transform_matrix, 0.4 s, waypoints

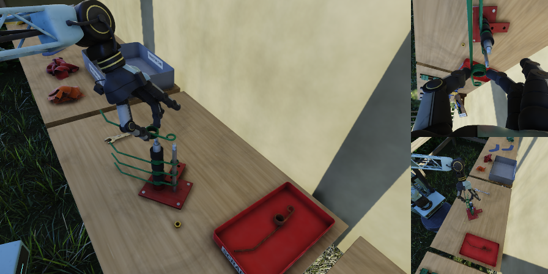R 599 244 299, 38 -24 -89, 65 76 8, 31, tips 0 -31 175, 30 95 176, 0 24 177, -30 103 174. Base. Camera 534 -294 716, 30 71 -64, 94 -33 9
matrix: -0.656 0.650 0.384 0.599 0.610 0.756 -0.236 0.244 -0.444 0.079 -0.893 0.299; gripper: 0.031; thumb: 0.000 -0.031 0.175; index: 0.030 0.095 0.176; middle: 0.000 0.024 0.177; ring: -0.030 0.103 0.174
base: 0.000 0.000 0.000

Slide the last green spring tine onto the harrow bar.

matrix: -0.686 0.608 0.399 0.616 0.577 0.789 -0.210 0.271 -0.443 0.086 -0.892 0.274; gripper: 0.016; thumb: 0.000 -0.008 0.167; index: 0.030 0.095 0.177; middle: 0.000 -0.008 0.163; ring: -0.030 0.108 0.170
